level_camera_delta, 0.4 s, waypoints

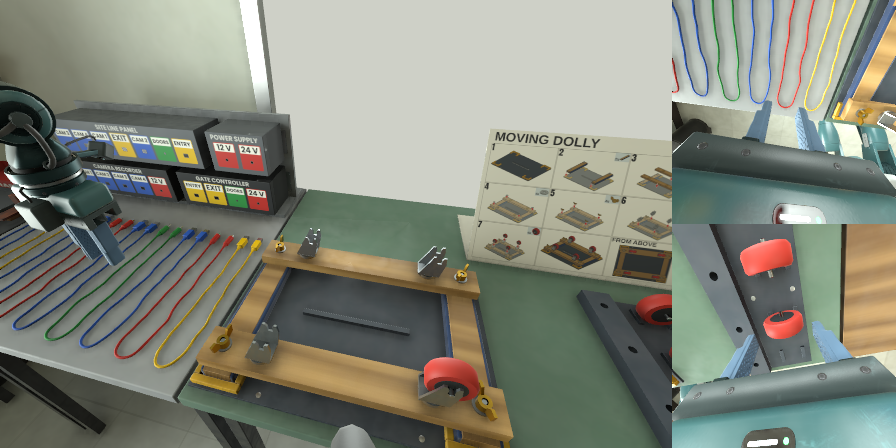R 555 379 140, 0 100 0, 97 0 -23, 76. L -361 294 320, 0 100 0, 95 1 -30, 34. Base. Camera 460, 0 60 80, 100 0 0

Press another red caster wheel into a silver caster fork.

R499520500500500501500 L500500500 B500500500
